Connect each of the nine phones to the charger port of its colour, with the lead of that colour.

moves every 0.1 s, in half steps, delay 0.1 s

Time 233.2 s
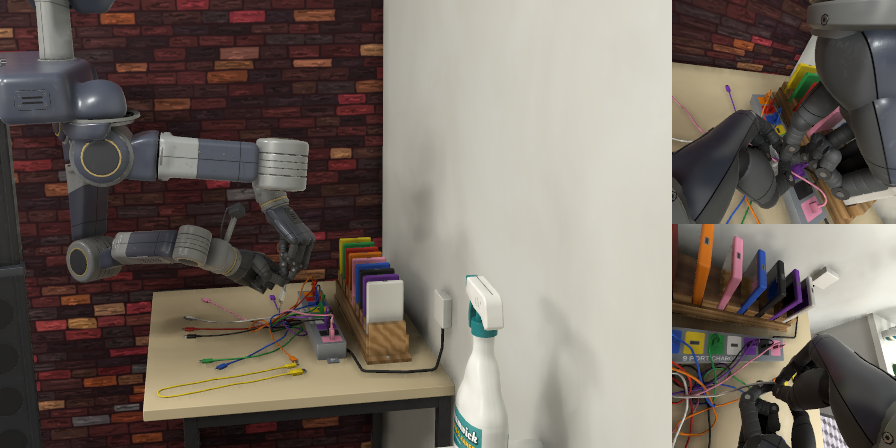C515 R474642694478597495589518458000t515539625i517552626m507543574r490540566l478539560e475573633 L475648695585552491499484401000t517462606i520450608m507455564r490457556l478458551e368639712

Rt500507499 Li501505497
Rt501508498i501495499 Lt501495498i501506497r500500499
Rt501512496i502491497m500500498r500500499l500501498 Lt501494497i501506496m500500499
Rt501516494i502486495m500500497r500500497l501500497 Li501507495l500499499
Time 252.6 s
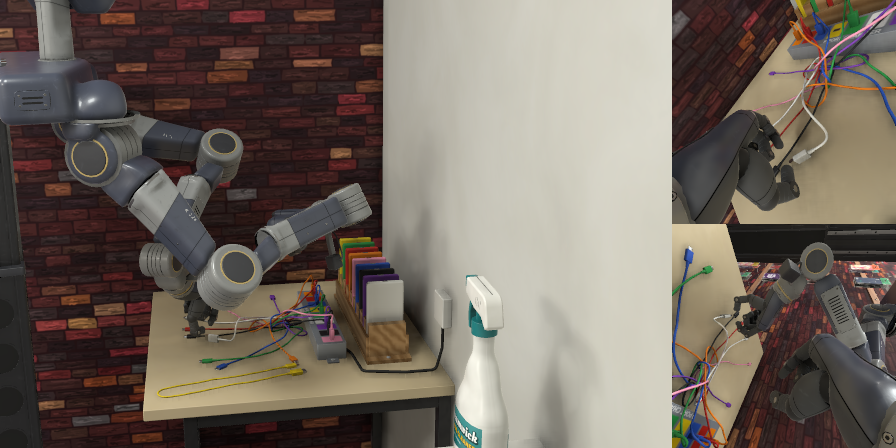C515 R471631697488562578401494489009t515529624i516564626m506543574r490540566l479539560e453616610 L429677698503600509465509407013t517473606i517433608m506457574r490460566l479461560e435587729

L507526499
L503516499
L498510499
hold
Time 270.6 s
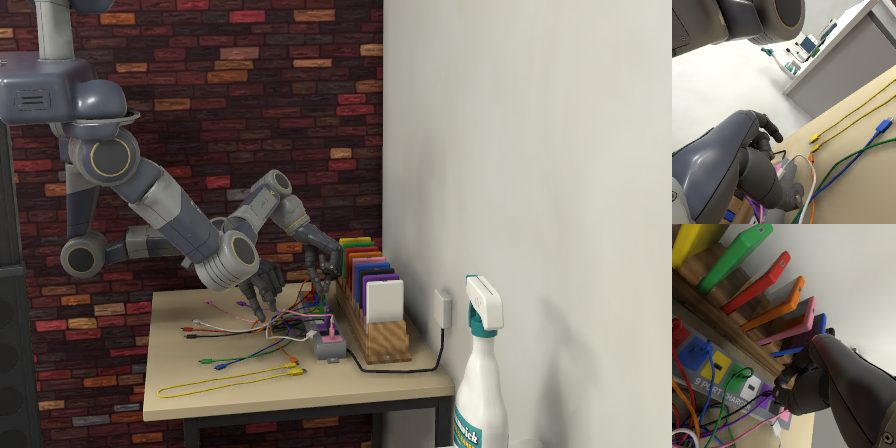C515 R492652706500595469600502509000t515536624i517551625m507544570r490541562l479540556e448620645 L462660685541583462463554576037t516490619i515419616m506457574r490460566l479461560e359640725

R492426485i498511499r500500502l500500502 L495440493t500490491i501510495
R492446470500492504500t500498500i499505499r500500502l501500501 L498456495t500498499i500499500
R493470450499484511500r500500502 Lt500495499i500503499m500500499r500500499l500500499
R490498415501476516500e491528421 L499498497t501497499i501503499m500500501r501500500l500499500
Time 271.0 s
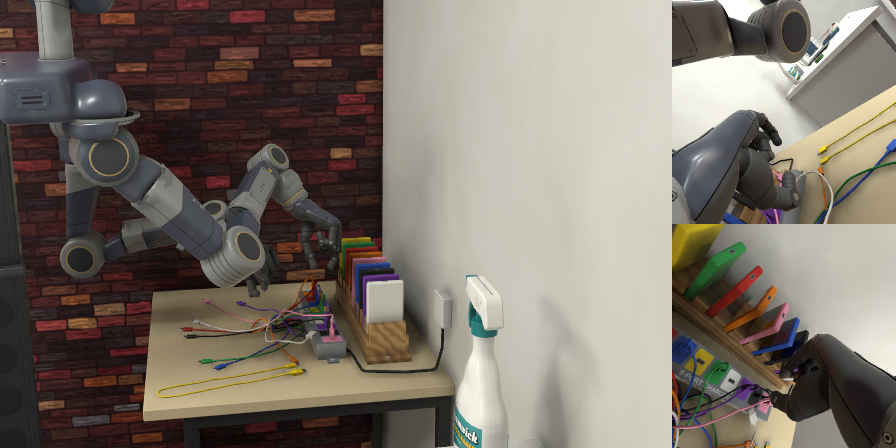C515 R491639702500595469599505513010t515529624i515564625m507544574r490541564l479539559e451618644 L461650685541583462463553576025t516481608i516426608m506457574r490460566l479461560e359640725

R487516388501468521500r500499501 L500498496r501500500l500499500
R486528376501466521500r500499501 L506496492509504504500t500498499i500503500m500500501r500500501l500500501
R485534378501468521500 L516496490517510510500t500498500
R486538380499468520500 L530510483528518520500r499500500
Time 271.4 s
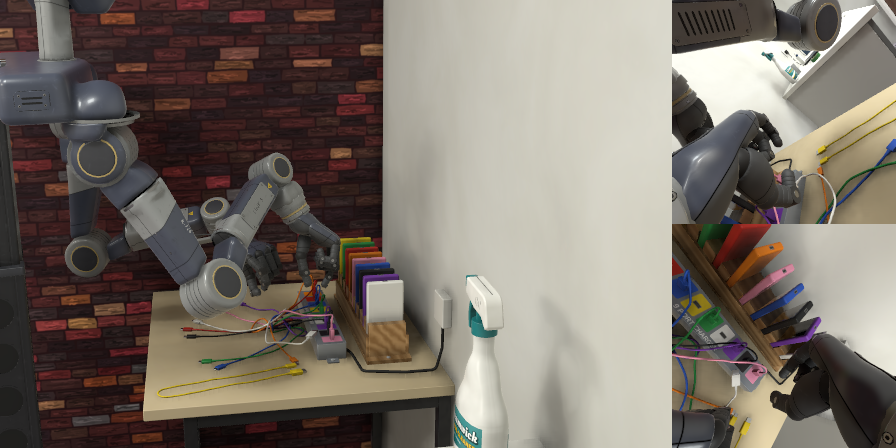C515 R488643678493595470592518535010t515529624i515564625m507544574r490540566l479539559e444626624 L462650683538586465463549579019t517477606i517430607m506457575r490460566l479461560e361640728

R488538381499466520500 L544526477537520529500t500499500i500503500m500500499r500500499l500500499
R490540382499466521500 L550526471539520534500i500500501m500500499
R489538384500468522500e436516463 L550522466538516536500m500499500
R490530404500470518500 L538514472533514529500i500499500m500500501l501500500
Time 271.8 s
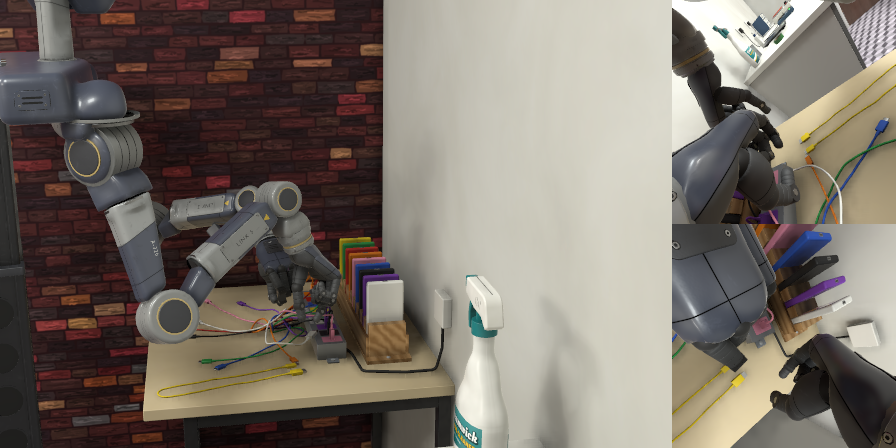C515 R485652653486594467577531556010t515529624i515564625m507544574r490540566l479539559e426634611 L471656679513598485469518593017t517476606i517431608m506457574r490460566l478461559e390631748

R491522431500476513500 L523508480524510518500r500500501
R492510465498486508500 L507504490512506508500
hold
hold
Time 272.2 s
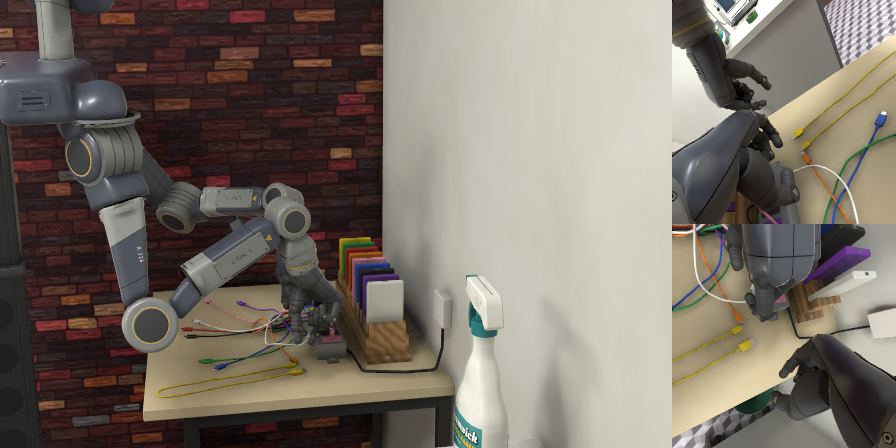C515 R484656640483592466565537567010t515529624i515564625m507544574r490540566l479539559e419635607 L475658675500600500473500596017t516476606i517431608m506457575r490460566l479461559e410620746

R498500504500500500500
L499500502500500500500
R498498499
hold
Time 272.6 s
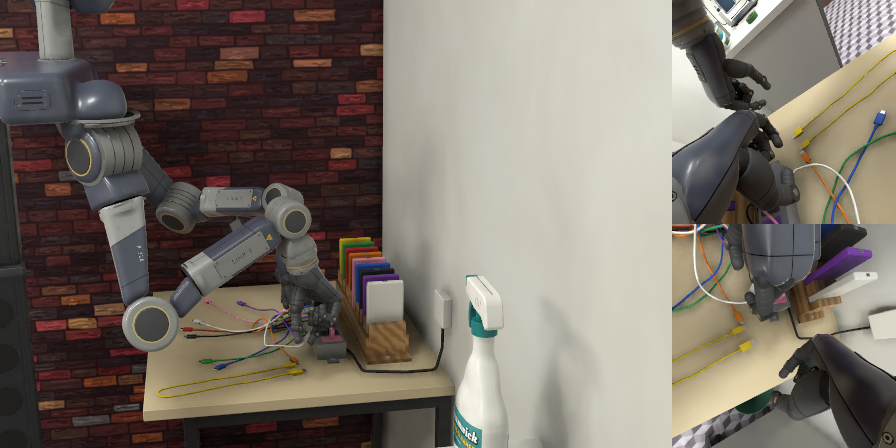C515 R484656640483592466564537567010t515529624i515564625m507544574r490540566l479539559e419635607 L475658676500600500473500596017t516476606i517431608m506457575r490460566l479461559e410620746

hold
hold
L496498503
R496498503
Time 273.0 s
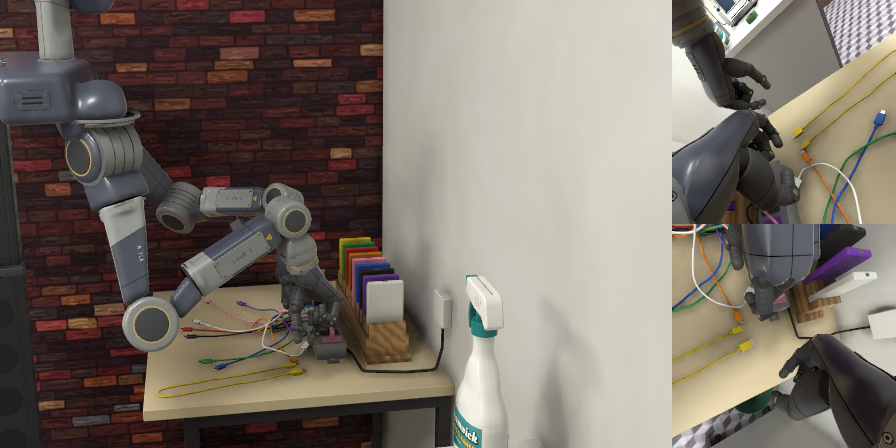C515 R484656640483592466565537567010t515529624i515564625m507544574r490540566l479539559e419635607 L475658676500600500474500596017t516476606i517431608m506457575r490460566l479461559e410620746

hold
L497498501
hold
hold
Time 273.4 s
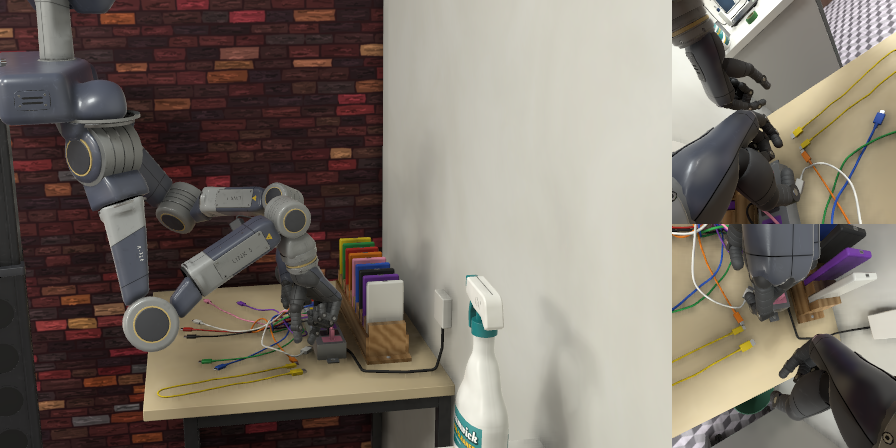C515 R484656640483592466565537567010t515529624i515564625m507544574r490540566l479539559e419635607 L475658676500600500474500596017t516476606i517431608m506457575r490460566l479461559e410620746

L495516497500512500500t500499500i500501500m500500499
L490532493500524500500t501496499i501504499m500500498r500500498l500500499
L488538492500528500500t500499500i500501500m500500499r500500499l499500500
L489542495500530500500t501496499i501504499m500500499r500500499l500500499
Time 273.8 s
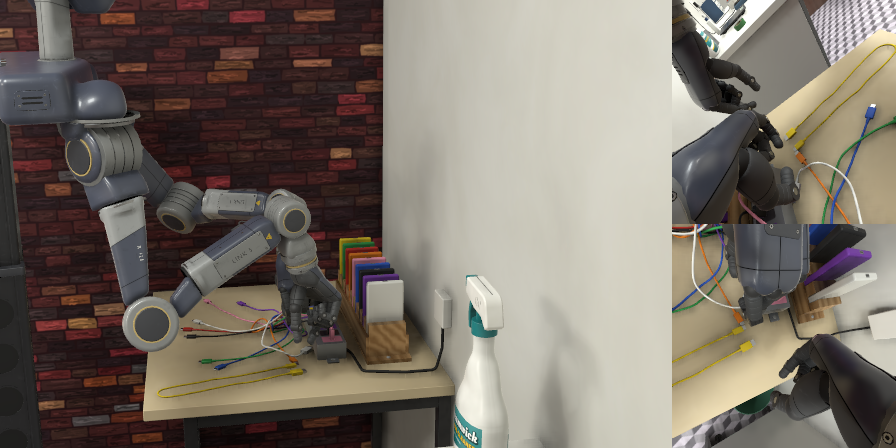C515 R484656640483592466565537567010t515529624i515564625m507544574r490540566l479539559e419635607 L474662675500600500485500599014t517474606i518433607m506457573r490460565l479461559e410620745

L491556496500532500500t500501500i500501500m500500501r500500501l500500501
L494566495499530497500t500498499i500503499m500500499r500500499l501500499
L495560497499518497500t500501500i499500500m500500501r500500501l500500501
L496544500t500500501i499499501
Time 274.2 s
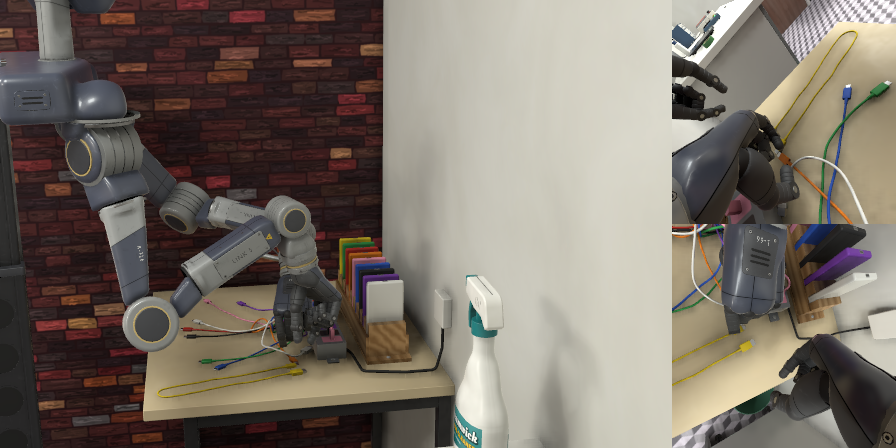C515 R484656640483592466565537567010t515529624i515564625m507544574r490540566l479539559e419635607 L473675674500600500507500600012t517473605i518435607m506457573r490460565l479461559e413619741

L496522500500500500500i500498501
hold
hold
hold
L489500504500510500500t500495500i500505500
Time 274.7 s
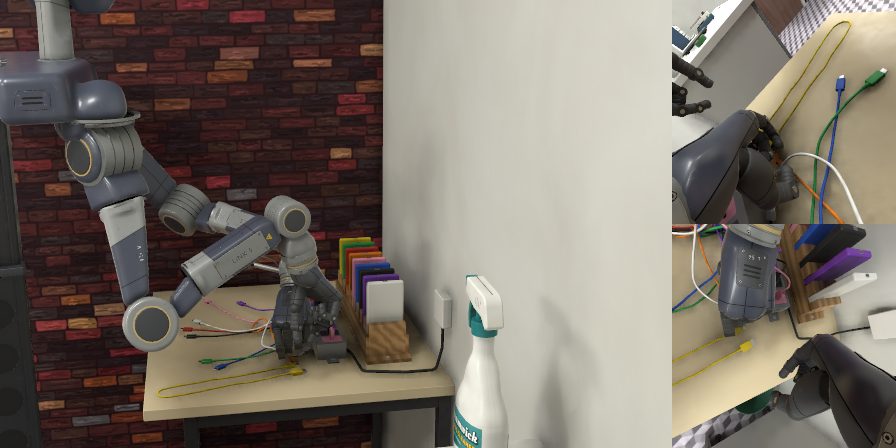C515 R484656640483592466565537567010t515529624i515564625m507544574r490540566l479539559e419635607 L472679674500600500507500600013t517473606i518433608m506457574r490460566l478461560e413619740

L484502506500518500500
L488502503i500505500
L493500501500504500500i501505500
Li501505500
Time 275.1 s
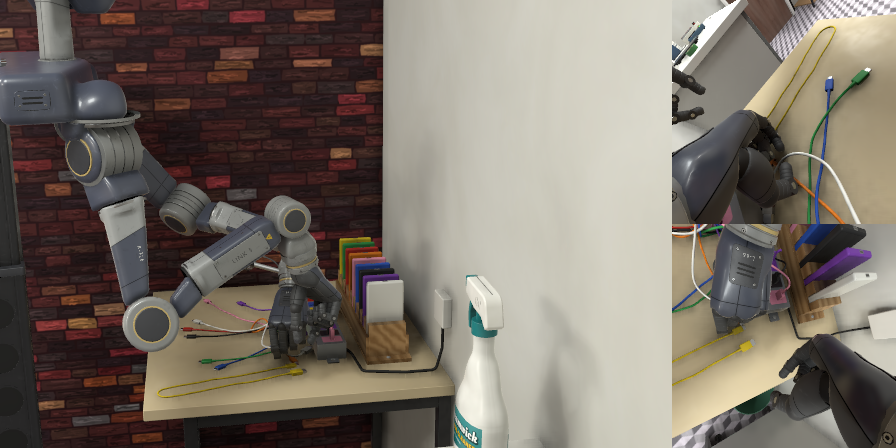C515 R484656640483592466565537567010t515529624i515564625m507544574r490540566l479539559e419635607 L470680674500600500515500599007t517469606i518438608m506457574r490460566l478461560e413619739

L497494501t501499500i501505500
L497470501500502500500t500497500i500505500
L495448502500504500500t500496500i500505500
L487448505500508500500t500496500i500505500
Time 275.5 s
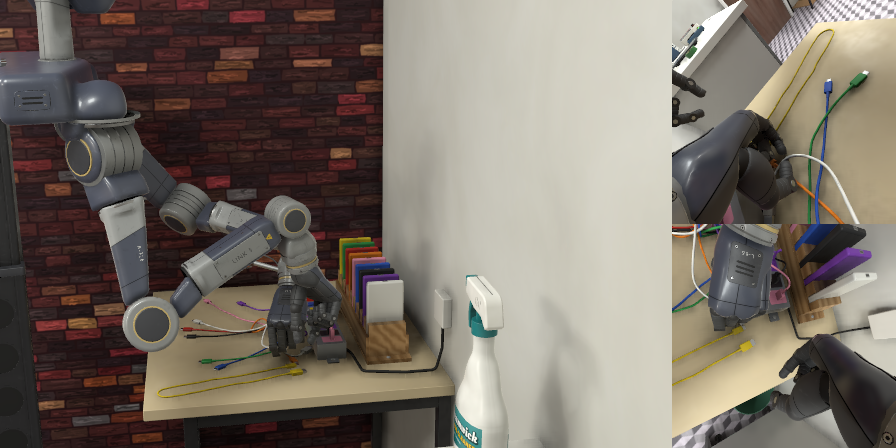C515 R484656640483592466565537567010t515529624i515564625m507544574r490540566l479539559e419635607 L470678674500600500517500599002t517467606i519443608m506457574r490460566l478461560e413619740

L480460506500512500500t500497500e498500508
L466468510500520500500t500497500i500503500
L451476514500530500500t500497500
L440484518500536500500t500496500
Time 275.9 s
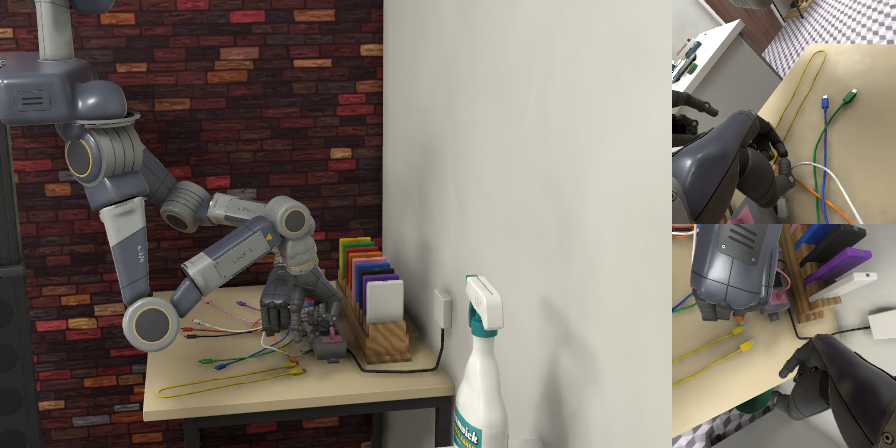C515 R484656640483592466565537567010t515529624i515564625m507544574r490540566l479539559e420636607 L466668676500600500526500597000t517463607i519448608m506457574r490460566l478461560e413618743

L439490522499538502500t500495499i500501499
L444496524499538502500t500499499i500502499
L447502528500538500500t501498498i501503498m500500498r500499498l500500498
L448506530502538501500m500500497r500500497
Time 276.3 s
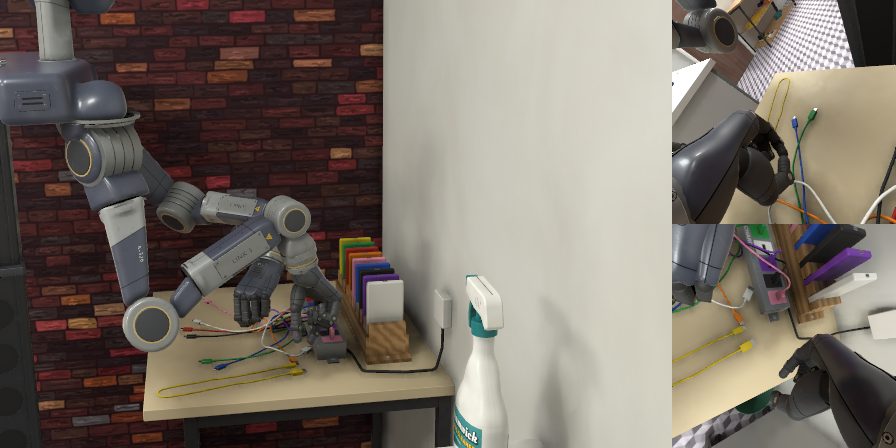C515 R484656640483592466565537567010t515529624i515564625m507544574r490540566l479539559e420635607 L454666680500600500552500586000t517460607i519448609m506457574r490460566l478461560e410620746

L450510531502538501500m500500497l501500497
L451512532500536500500t500498499m500500497r500500497
L453512533500534500500m500500497l501499498
L454514531501532503500l500499498
